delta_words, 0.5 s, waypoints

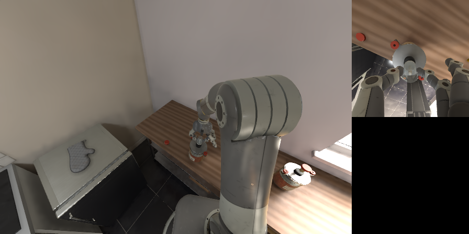R 162 653 461, 3 100 -2, 98 -4 -21, 29, tips 0 -28 175, 30 95 176, 0 24 177, -30 99 175. Base. Camera 882, 0 69 72, 100 0 0

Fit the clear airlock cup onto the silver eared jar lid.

R down 12 close 14t500525490i500500500m500464483r500500500 B500500500
